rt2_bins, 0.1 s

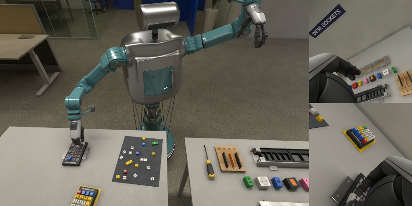R 331 -522 62, 0 0 -100, 95 -32 0, 2, tips 15 35 124, 16 60 125, 6 45 62. L 396 320 530, 0 0 -100, -100 0 0, 96, tips 15 12 123, 21 -106 124, 4 -106 125. Base. Camera 939 -332 819, -69 26 -68, 35 94 0

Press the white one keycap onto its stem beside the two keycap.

0 128 127 128 128 128 126 255 128 128 128 128 128 128 128 128 128 128 128 128 128 128 128 0 128 128 128 128 128 128 128 128 128 128 128 128
